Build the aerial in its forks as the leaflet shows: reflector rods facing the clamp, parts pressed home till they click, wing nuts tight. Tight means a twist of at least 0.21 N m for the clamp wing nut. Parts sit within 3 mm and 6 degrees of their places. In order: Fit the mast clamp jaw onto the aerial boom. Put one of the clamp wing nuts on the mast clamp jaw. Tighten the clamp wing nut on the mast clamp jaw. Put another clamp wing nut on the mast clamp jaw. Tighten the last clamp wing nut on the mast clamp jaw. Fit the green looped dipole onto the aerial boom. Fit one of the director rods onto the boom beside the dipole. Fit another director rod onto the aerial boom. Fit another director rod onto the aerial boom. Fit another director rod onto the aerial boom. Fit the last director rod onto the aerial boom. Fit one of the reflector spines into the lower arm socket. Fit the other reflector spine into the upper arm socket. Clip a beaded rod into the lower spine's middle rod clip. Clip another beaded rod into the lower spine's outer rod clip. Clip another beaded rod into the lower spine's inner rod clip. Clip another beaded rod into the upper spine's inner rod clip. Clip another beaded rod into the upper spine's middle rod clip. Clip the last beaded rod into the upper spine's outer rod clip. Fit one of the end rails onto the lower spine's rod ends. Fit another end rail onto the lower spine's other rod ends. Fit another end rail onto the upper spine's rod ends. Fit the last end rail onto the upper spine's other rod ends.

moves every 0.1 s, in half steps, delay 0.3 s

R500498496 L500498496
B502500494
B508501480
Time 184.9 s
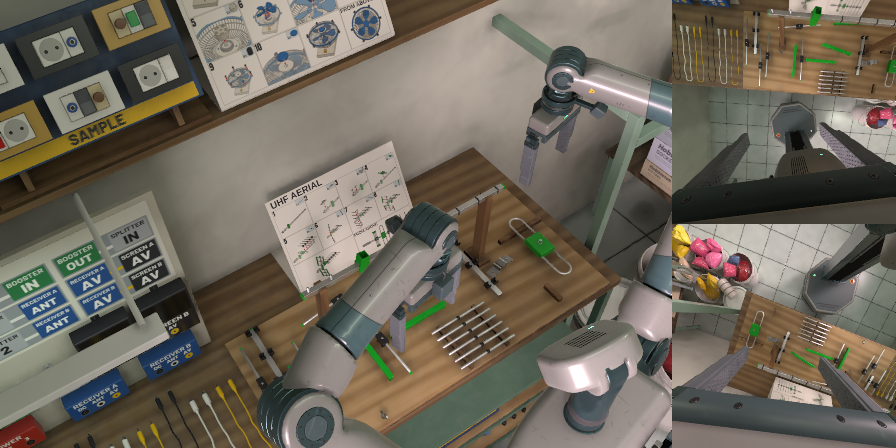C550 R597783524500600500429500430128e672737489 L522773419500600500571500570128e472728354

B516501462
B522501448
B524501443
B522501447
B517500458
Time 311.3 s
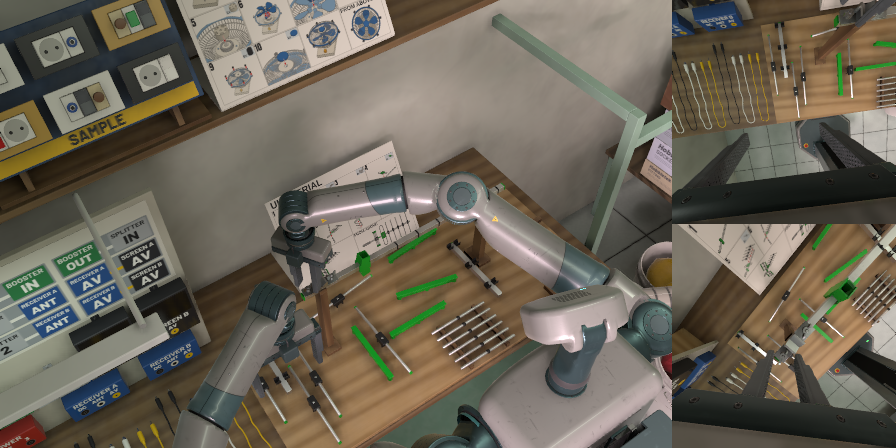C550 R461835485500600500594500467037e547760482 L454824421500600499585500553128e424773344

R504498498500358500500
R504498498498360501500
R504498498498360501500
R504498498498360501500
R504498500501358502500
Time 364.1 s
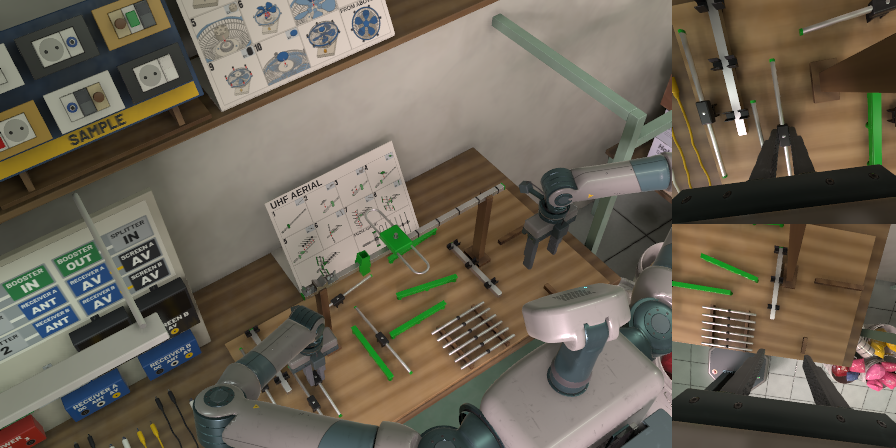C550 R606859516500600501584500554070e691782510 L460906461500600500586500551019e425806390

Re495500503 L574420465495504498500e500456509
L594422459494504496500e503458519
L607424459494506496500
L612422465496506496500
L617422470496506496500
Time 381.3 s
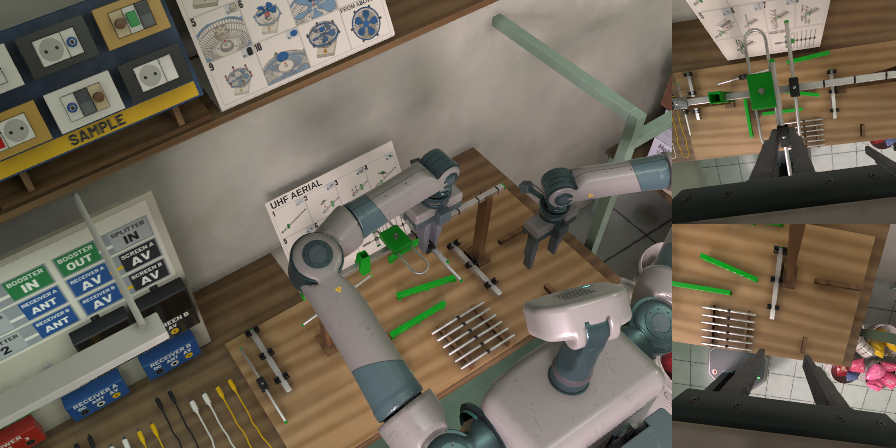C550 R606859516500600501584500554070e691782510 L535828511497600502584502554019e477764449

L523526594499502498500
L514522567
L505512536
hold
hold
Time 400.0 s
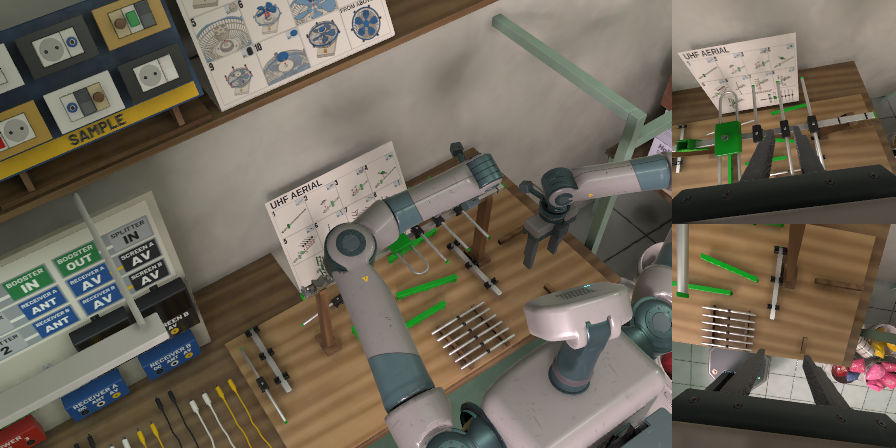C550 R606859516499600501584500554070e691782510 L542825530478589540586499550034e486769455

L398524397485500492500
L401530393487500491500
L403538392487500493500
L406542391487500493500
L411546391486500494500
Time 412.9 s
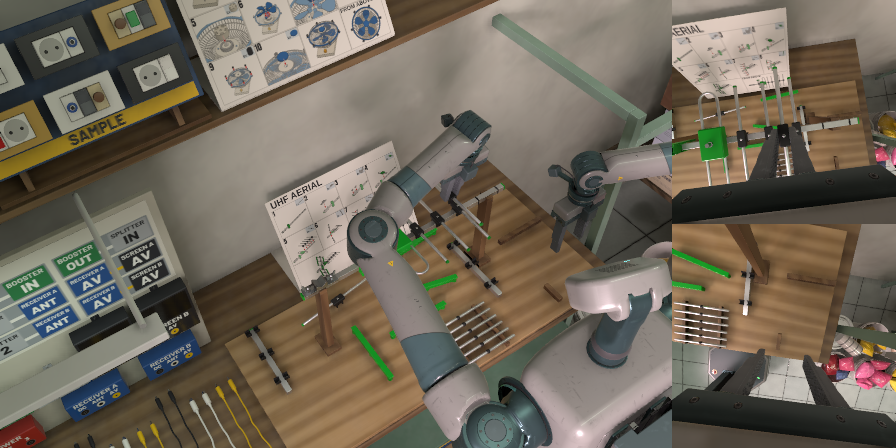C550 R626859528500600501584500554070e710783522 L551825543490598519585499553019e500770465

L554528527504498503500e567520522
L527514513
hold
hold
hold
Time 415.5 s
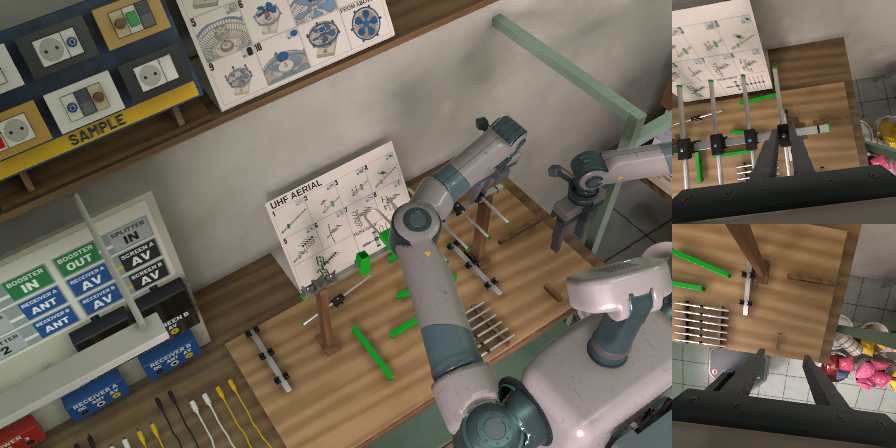C550 R625859528499600501584500554070e710782522 L569837553486597521585501553019e522777475

L498514496
L498518496
L498522496
L498524496
hold
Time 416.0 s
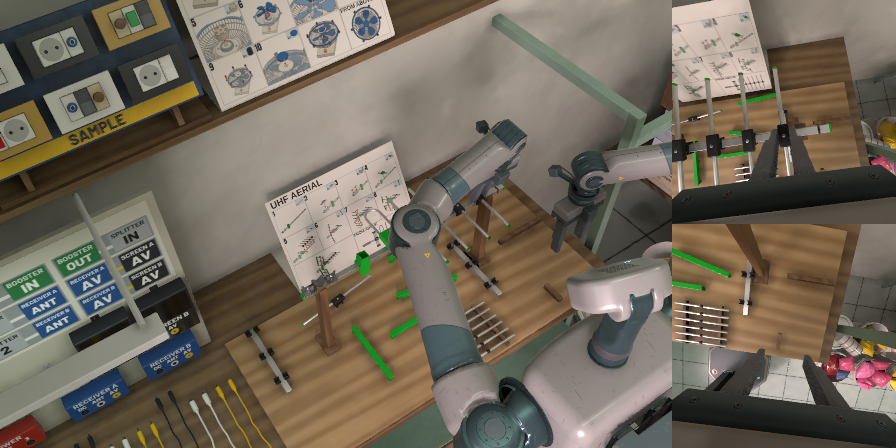C550 R626859528499600501584500553070e710782522 L569839553486597522585500553019e522778475

L498524496
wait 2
R492500497500496504500 L498522496
R483504493501492511500 L498518496
R467508488503484519500 L498512496
R455512482503478528500 L498506496500500500500
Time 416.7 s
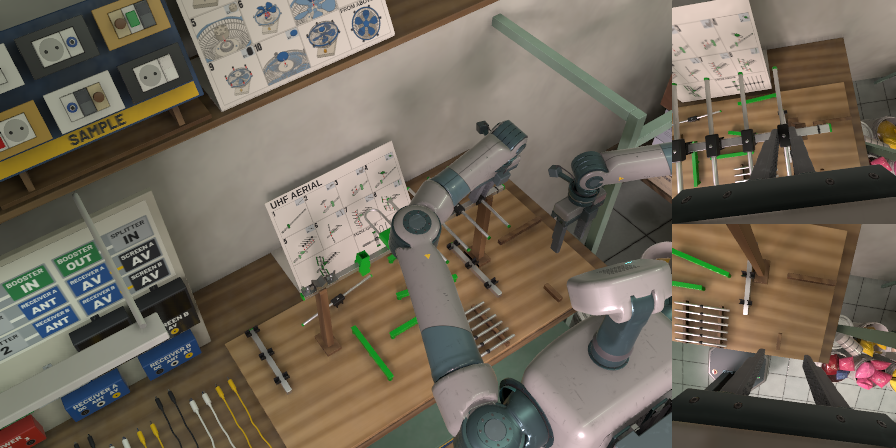C550 R626859528499600501584500554070e710783522 L569839553486596523585500553019e522779475

R447514480504472534500 L498502496
R444514477503470537500 L498498496501500502515
R440514474506470538500
R439514473506470538500 L500496496
R440516474506470539500 L499492494
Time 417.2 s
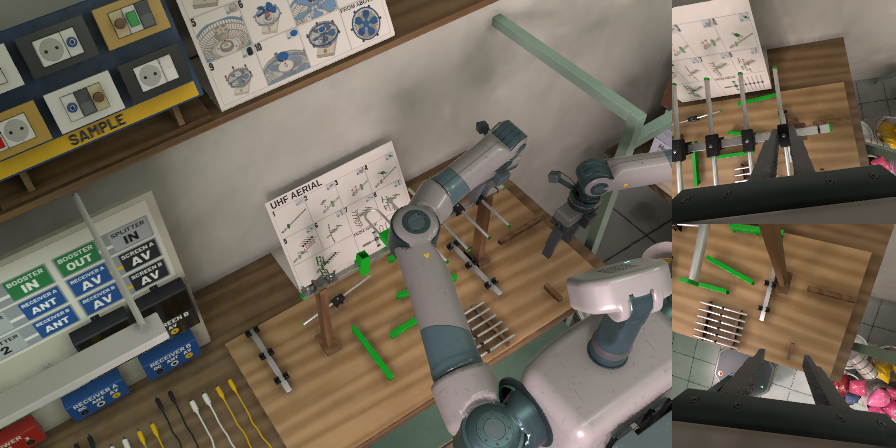C550 R618861525483598501575513565070e713786521 L569839553486596522585500553022e521779475

R441518476506472539500 L501488493
R443520480507474541500 L501480493
R442522482508476543500 L504472489
R443524484509478545500 L499464485
R444526483511480544500e512524492 L492458479499502498500
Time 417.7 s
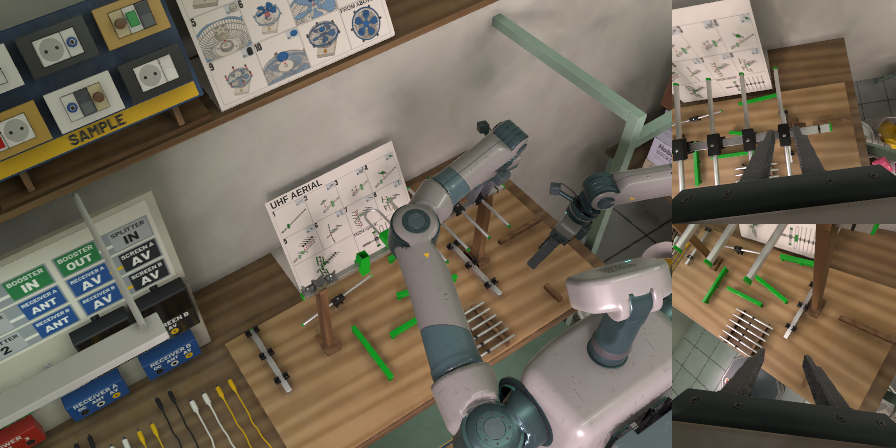C550 R605865521456590498553527580070e718791517 L569839553486596523585500553034e521778475

R445526485514482545500 L477454469
R446528487515482544500 L462450456498502496500
R448532490517484543500 L441450440498502496500e426470468
R451536491521486541500 L424454431497502495500
R458534492520488535500 L424464429
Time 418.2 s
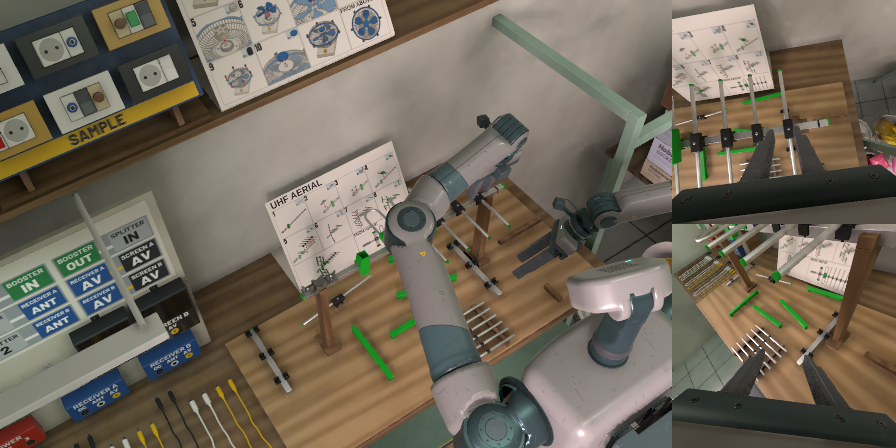C550 R592871518429570496528534590070e720798515 L567830548487597522586500552034e516773472

R466532490517490529500 L433476433497500495500
R471528492515492526500 L441482440496500496500
R477528494515492521500 L447488444
R480528492516494519500 L450490447496500497500
R481528494517494516500 L452494446496500497500
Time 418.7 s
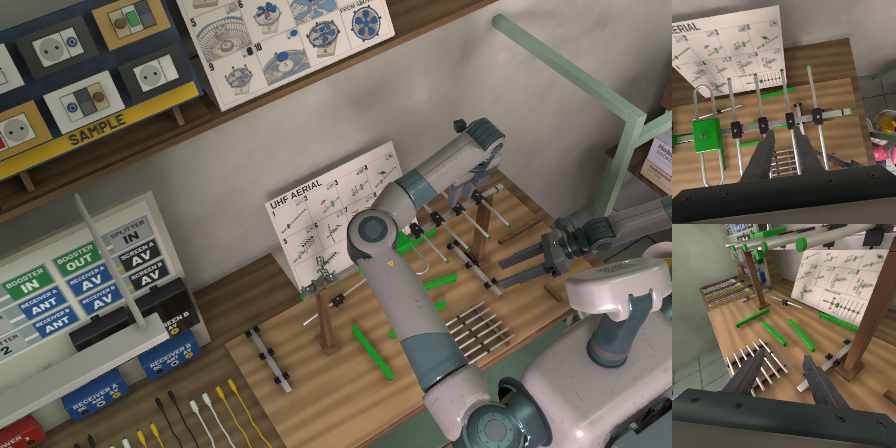C550 R584878517415553496513527596070e718805516 L553823536490597522586497551034e500769465

R483530493519496515500 L452494446496500497500
R483534493521494514500 L450496442496500496500e447502462
R485544488523494511500 L444498434496500496500e437502451
R487554487526496507500 L438502426496500496500
R489558479526500498500 L430508415496500496500
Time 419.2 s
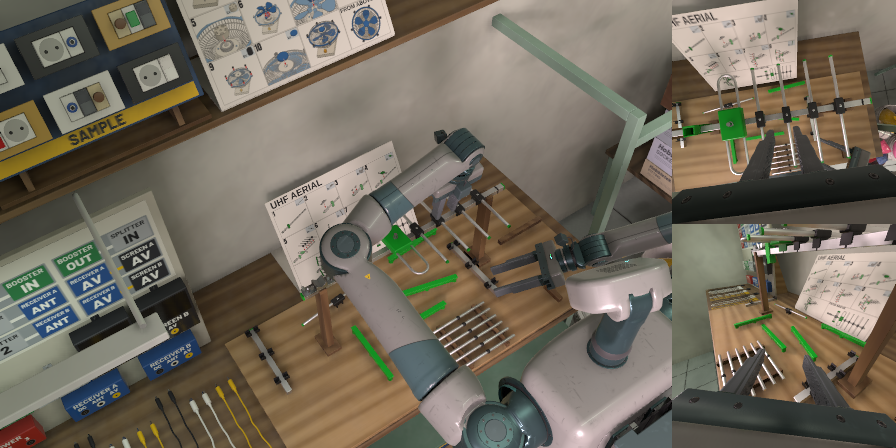C550 R579884516409542498505516599070e718819514 L543822526492598520586497551034e487770457

R494558474521506485500 L423516402494500496500
R489542479511514474500 L420524395493500495500
R478520489502522468500e472572480 L418534391493500495500
R457500508492528471500e445580494 L419542393493500495500
R433488527486528476500e417582513 L420552395492500497500
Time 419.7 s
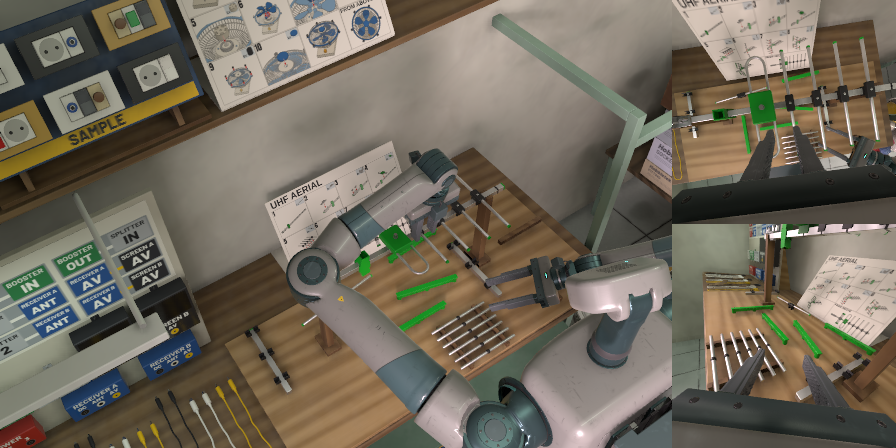C550 R577896513410543504503499600070e718836507 L529823509495598517586495551034e471772444

R408486544483522484500e392570535 L423558398492500497500
R389488552483514493486e377554549 L425562401
R377494549486502498500 L427566400494500496500
R370500539487494505500 L430570401495500498500
R365506526489484505500 L431572400493500499500
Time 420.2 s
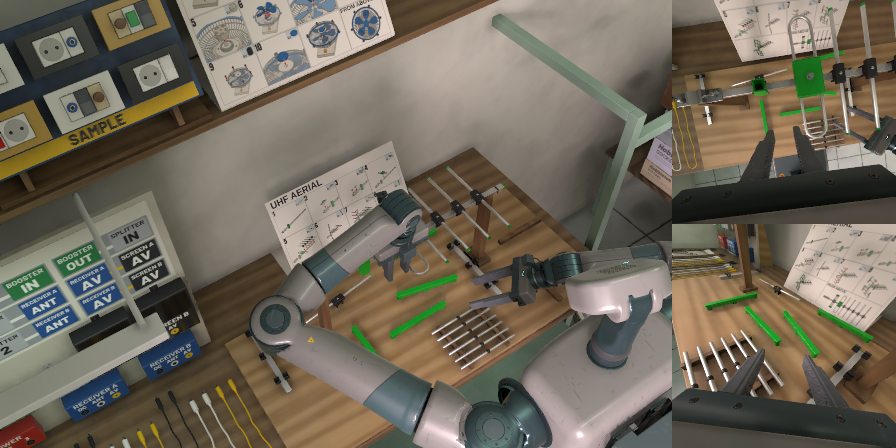C550 R565896517420558514521504598070e706852507 L512833487498599513586495551034e454780423

R363510513491478509500 L434574401493500499500e466540389
R361512496496474509500 L437576402493500499500
R363512482501472511500e371496537 L438578404493500499500
R364510470503472510500 L438580404
R366506465507474510500 L440580405493498499500
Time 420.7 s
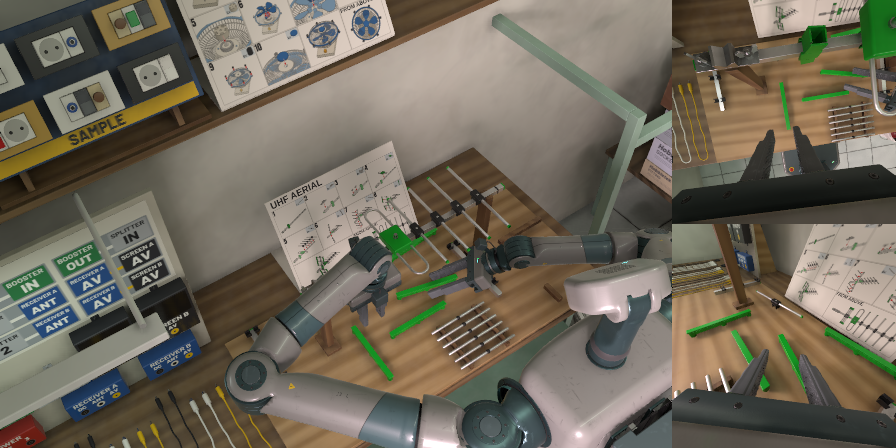C550 R536898524418557502512514598056e679858518 L497849467500600509586496551034e443790399

R365500463509476509500 L443584406
R366494465511480508500 L445586409493498499500
R366486478513484507500e363486500 L447586413494500501500
R369482490512488505500e364478497 L451586422494500501500
R376478507511492504500e371472494 L459572438494498501500
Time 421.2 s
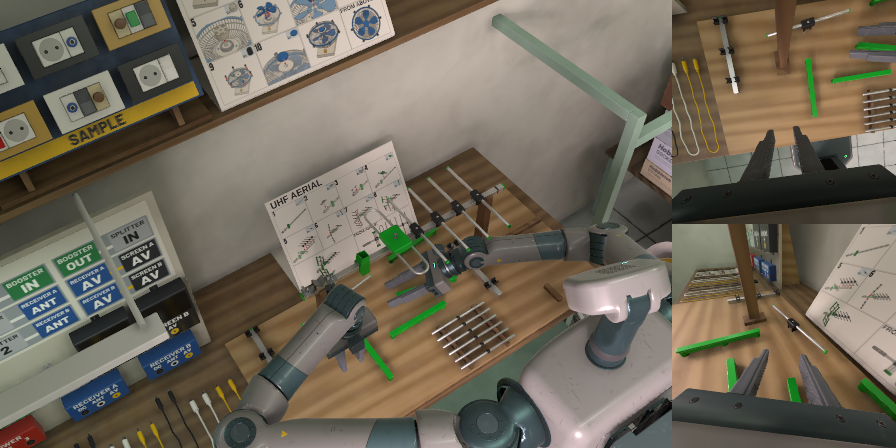C550 R506900518415551487492511599056e652857523 L483867447500600505585497552034e439799374

R386476518510496502500e377472488 L473552455
R407476520510500502500e399474486 L486528476
R433482518
R463488512
R485492505503500501500 L504498498
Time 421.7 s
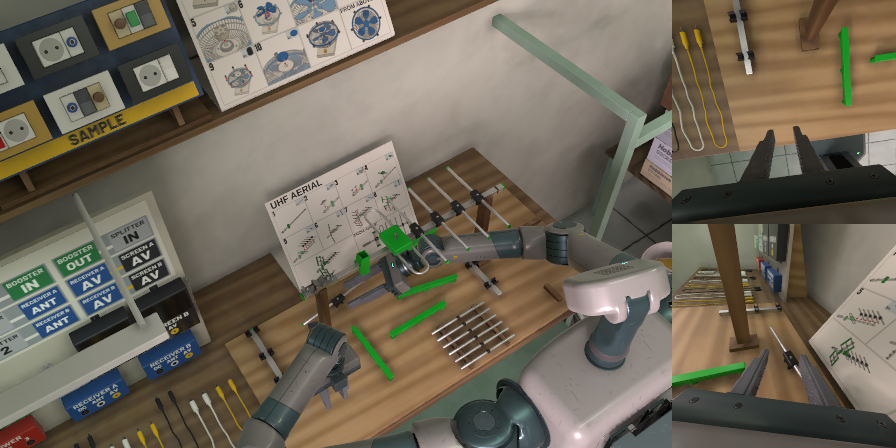C550 R479896518415550484484503599056e624853523 L474883433501600500585499553034e441804356

hold
hold
hold
hold
hold
hold
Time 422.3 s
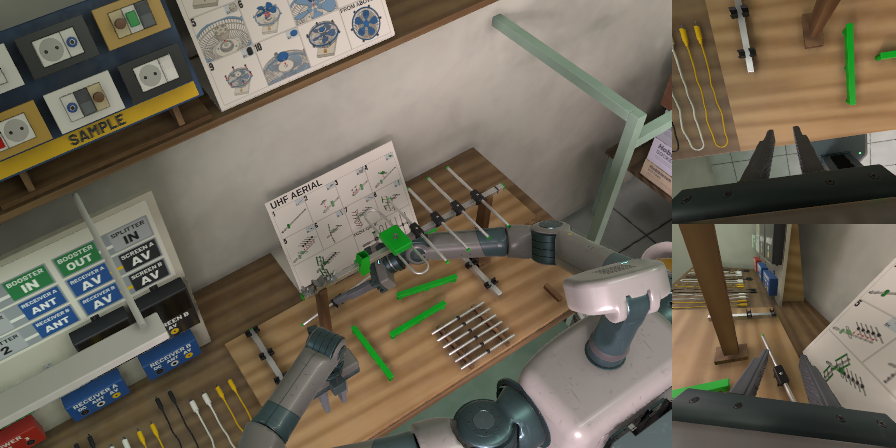C550 R472894520415550486484500599056e614850521 L473884432500600500585500553034e441804354

hold
R504498500 L504498503
R507498501 L506498504
hold
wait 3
R502508499500502500500
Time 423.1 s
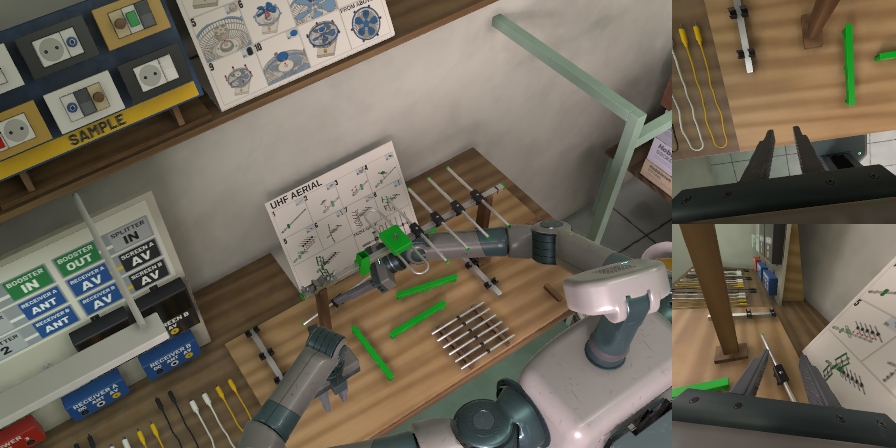C550 R472894521415550486484500599056e614850521 L474884433500600500585500553034e441805355

R501520497
R501534497
R501542497
R501540497
R502532499
R502518499
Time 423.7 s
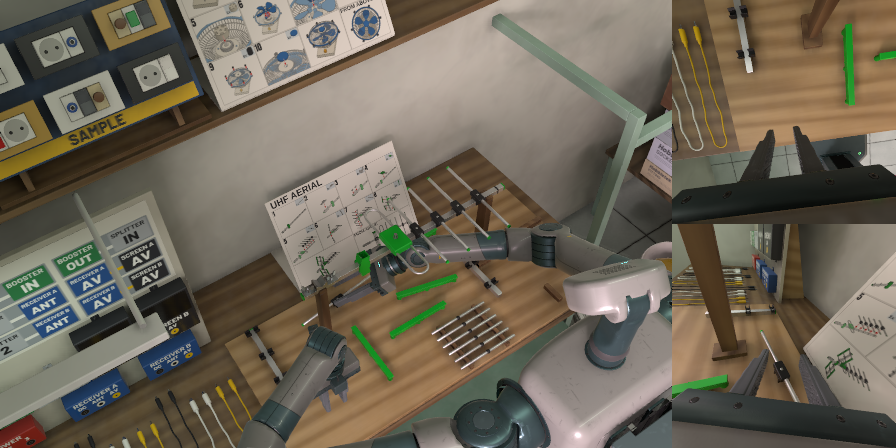C550 R472899520415550486484500599056e614853520 L474884433500600500585500553034e441805355

hold
hold
R504498498500500500485
hold
hold
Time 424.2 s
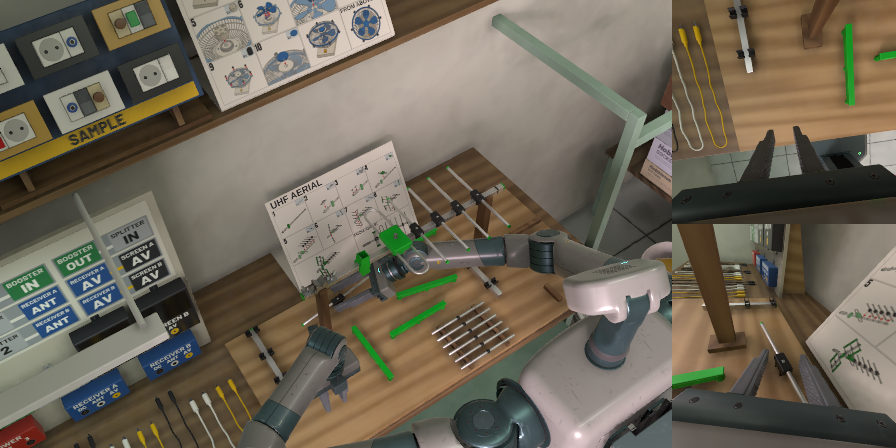C550 R472904520414550486484500599056e613855518 L474884433500600500585500553034e441805355

hold
R504496498500500500485
hold
hold
hold
R502496499501500502474
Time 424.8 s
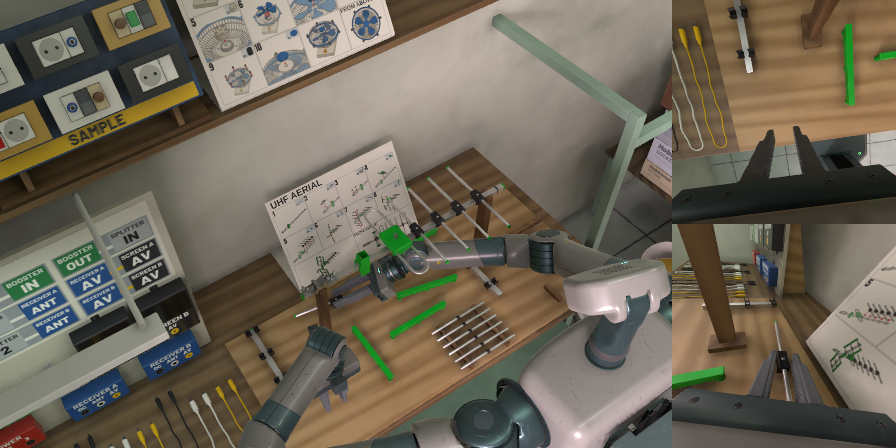C550 R472904520415550486484500599026e613855518 L474884433500600500585500553034e441805355

hold
hold
hold
hold
hold
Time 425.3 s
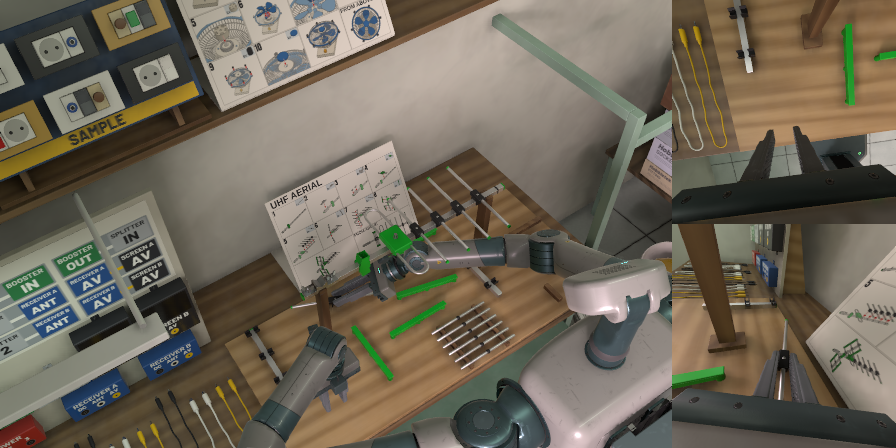C550 R472904520414550486484500599019e613855518 L474884433500600500585500553034e441805355

R507490496
R512484496
R524476494
R538472492
R558470482
R578474476499502503500
R597478466499504503500
